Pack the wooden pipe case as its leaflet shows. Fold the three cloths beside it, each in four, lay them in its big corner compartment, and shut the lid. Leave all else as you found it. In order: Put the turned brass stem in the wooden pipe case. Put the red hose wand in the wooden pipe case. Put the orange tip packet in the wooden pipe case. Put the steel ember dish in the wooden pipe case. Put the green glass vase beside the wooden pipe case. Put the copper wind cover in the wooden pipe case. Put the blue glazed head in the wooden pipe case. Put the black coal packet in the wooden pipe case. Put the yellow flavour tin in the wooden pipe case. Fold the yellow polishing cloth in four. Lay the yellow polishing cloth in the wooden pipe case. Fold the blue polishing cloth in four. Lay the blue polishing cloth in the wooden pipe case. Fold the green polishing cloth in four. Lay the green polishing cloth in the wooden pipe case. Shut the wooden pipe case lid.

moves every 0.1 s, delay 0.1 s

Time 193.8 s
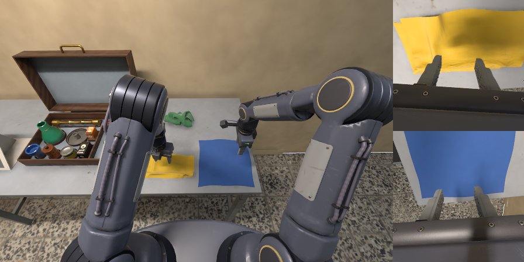C552 R546667354500600500500500600050e566552304 L458686348500600500599500490054e472561310 E500552

R516504501 L506523502500491499500
R513503501 L503523501500495500500
R510503500 L501519500e504516510
R507502500 L500513499e502512507
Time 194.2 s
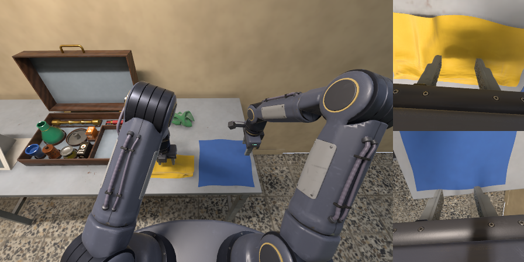C552 R552669355500600500500500600050e568553304 L460695349500600500600500501054e473567314 E500552

L499507498e500506504
Le500503502
hold
L500499499
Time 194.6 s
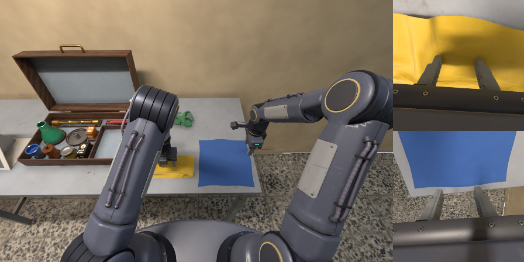C552 R554670355500600500500500600050e569553305 L460698349500600500600500502054e474570316 E500552

hold
hold
L499499500
R499499499 L498500500
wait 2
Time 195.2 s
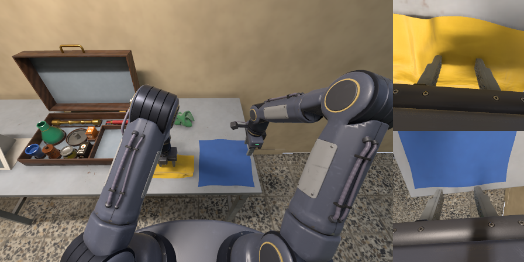C552 R554670355500600500500500600050e569553305 L460698349500600500600500502054e474570316 E500552

L500499499
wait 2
L499501499
L499502499
R499499499 L500503499
L500503499
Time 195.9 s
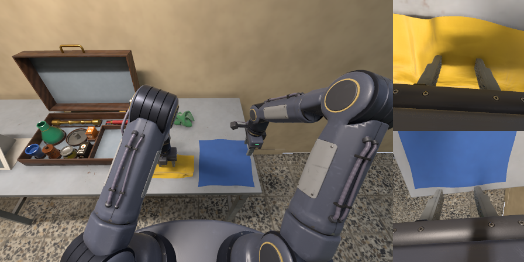C552 R554670355500600500500500600050e569553305 L460699349500600500600500502054e473570316 E500552

L500503499
L499503499
hold
R500499499 L499503499500500500495
L499502499
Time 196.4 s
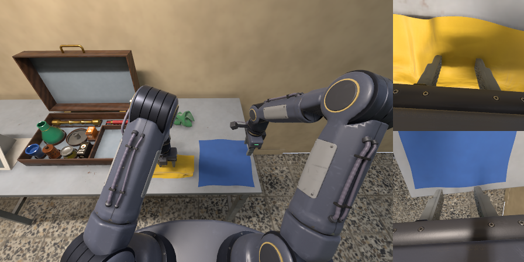C552 R554670356500600500500500600050e569553305 L460699349500600500600500502054e473571317 E500552

hold
hold
hold
hold
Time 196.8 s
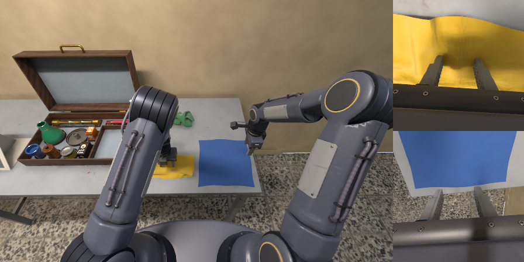C552 R554670355500600500500500600050e569553305 L460699349500600500600500502049e473570316 E500552

L500502499500500500494
hold
L499502499
hold
L499502499500500500496
